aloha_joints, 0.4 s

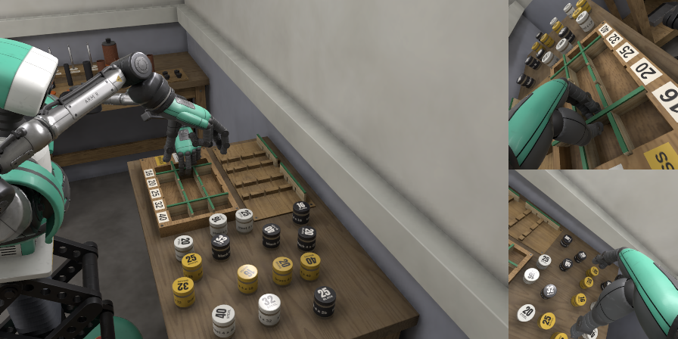R joints 11 127 35 118 114 -71 46, 429 -222 1189, 0 0 -100, 100 0 0, 96, tips 15 -12 123, 24 105 124, 6 106 125, -10 40 67, -22 39 60. L joints 74 62 -65 104 111 -71 -55, 464 172 898, -1 -4 -100, -1 100 -4, 3, tips 15 -36 124, 24 -54 126, 6 -54 126, -10 -43 56, -22 -42 51. Torso joints 211. Base. Camera 280 -1004 1642, 29 80 -54, 94 -34 -1
[1.283, 1.082, -1.131, 1.813, 1.932, -1.235, -0.959, 0.03, 0.015, -0.036, 0.124, 0.024, -0.054, 0.126, 0.006, -0.054, 0.126, -0.010, -0.043, 0.056, -0.022, -0.042, 0.051, 0.190, 2.222, 0.607, 2.059, 1.989, -1.236, 0.800, 1.00, 0.015, -0.012, 0.123, 0.024, 0.105, 0.124, 0.006, 0.106, 0.125, -0.010, 0.040, 0.067, -0.022, 0.039, 0.060, 0.211, 0.000, 0.000, 0.000]

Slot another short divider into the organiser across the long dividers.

[1.284, 1.082, -1.131, 1.813, 1.932, -1.236, -0.959, 0.11, 0.015, -0.031, 0.124, 0.024, -0.061, 0.126, 0.006, -0.061, 0.126, -0.010, -0.042, 0.057, -0.022, -0.041, 0.052, 0.190, 2.221, 0.607, 2.059, 1.989, -1.237, 0.800, 1.00, 0.015, -0.012, 0.123, 0.024, 0.106, 0.124, 0.005, 0.106, 0.125, -0.010, 0.040, 0.067, -0.021, 0.039, 0.060, 0.211, 0.000, 0.000, 0.000]
